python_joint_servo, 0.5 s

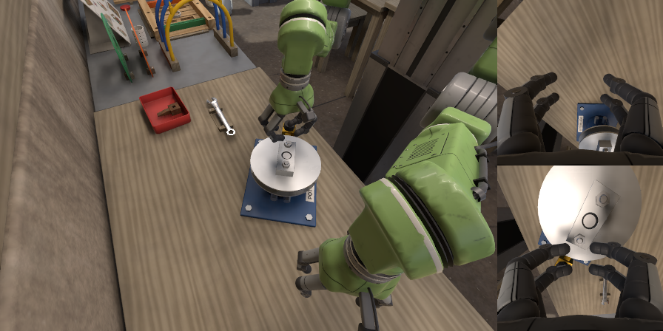R joints -35 -14 27 106 107 163 152, 338 -13 960, 0 1 -100, 99 -17 -1, 26, tips 18 -21 130, 18 21 131, -18 20 131, -18 -20 131. L joints 17 -9 51 70 123 144 -112, 473 317 976, 0 0 -100, 78 -62 0, 69, tips 18 42 146, 18 -43 147, -18 -43 146, -18 43 146. Torso joints 835. Base. Camera 635 324 1416, -29 -52 -80, -87 49 0
right.servo_j([-0.615, -0.253, 0.468, 1.843, 1.874, 2.842, 2.656])
right.gripper.move(0.026)
right.move_thumb(0.018, -0.021, 0.130)
right.move_index(0.018, 0.021, 0.131)
right.move_middle(-0.018, 0.020, 0.131)
right.move_ring(-0.018, -0.020, 0.131)
left.servo_j([0.293, -0.161, 0.883, 1.215, 2.143, 2.514, -1.963])
left.gripper.move(0.069)
left.move_thumb(0.018, 0.042, 0.146)
left.move_index(0.018, -0.043, 0.147)
left.move_middle(-0.018, -0.043, 0.146)
left.move_ring(-0.018, 0.043, 0.146)
torso.move(0.835)
base.move(0.000, 0.000, 0.000)

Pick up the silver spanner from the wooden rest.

right.servo_j([-0.570, -0.318, 0.553, 1.820, 1.882, 2.828, 2.446])
right.gripper.move(0.029)
right.move_thumb(0.018, -0.023, 0.130)
right.move_index(0.018, 0.023, 0.131)
right.move_middle(-0.018, 0.023, 0.131)
right.move_ring(-0.018, -0.023, 0.131)
left.gripper.move(0.070)
left.move_thumb(0.018, 0.043, 0.146)
